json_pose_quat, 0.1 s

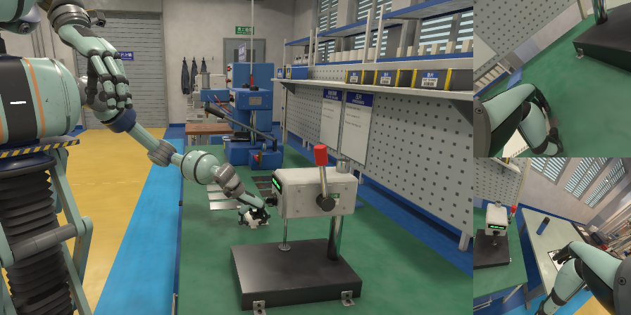R 453 34 486, 0 0 -100, 100 0 0, 96, tips 15 -12 123, 21 106 124, 4 106 125, -13 107 122. L 465 536 8, 0 0 -100, -71 -70 1, 20, tips 17 -22 106, 17 -71 108, 6 -44 75, -10 -40 66. Camera 979 -275 538, -57 78 -27, 81 59 1
{"right": {"position": [0.453, 0.034, 0.486], "rotation": [0.001, 0.707, 0.707, -0.001], "gripper": 0.096, "thumb": [0.015, -0.012, 0.123], "index": [0.021, 0.106, 0.124], "middle": [0.004, 0.106, 0.125], "ring": [-0.013, 0.107, 0.122]}, "left": {"position": [0.465, 0.536, 0.008], "rotation": [0.003, 0.923, -0.385, -0.001], "gripper": 0.020, "thumb": [0.017, -0.022, 0.106], "index": [0.017, -0.071, 0.108], "middle": [0.006, -0.044, 0.075], "ring": [-0.010, -0.040, 0.066]}}

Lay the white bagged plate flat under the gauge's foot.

{"left": {"position": [0.464, 0.532, -0.002]}}
